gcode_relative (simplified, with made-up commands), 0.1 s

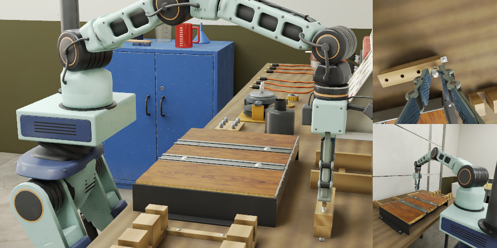R 660 -253 99, 0 0 -100, 1 -100 0, 21. Base. Camera 712 -1355 521, -28 92 -26, 96 29 0

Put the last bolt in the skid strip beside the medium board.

G91 G1 X0.0 Y0.0 Z0.0 A0.0 B0.0 C0.0 S0.0
